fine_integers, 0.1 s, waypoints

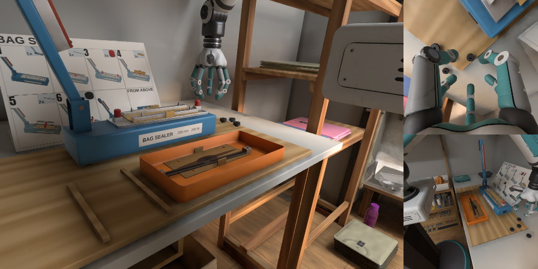R 680 -72 114, -1 0 -100, 99 -11 -1, 71, tips 0 -51 147, 37 -12 147, 23 32 147, -24 32 147, -38 -12 147. Base. Camera 34 494 264, 72 -61 -33, -63 -78 6
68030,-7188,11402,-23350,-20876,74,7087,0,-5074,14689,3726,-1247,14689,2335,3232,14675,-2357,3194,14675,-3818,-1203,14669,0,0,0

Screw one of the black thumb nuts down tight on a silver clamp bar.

67890,-6862,9834,-23147,-21198,84,5739,0,-4288,14687,2964,-953,14685,1842,2538,14672,-1855,2475,14671,-2947,-1015,14666,-7,21,0
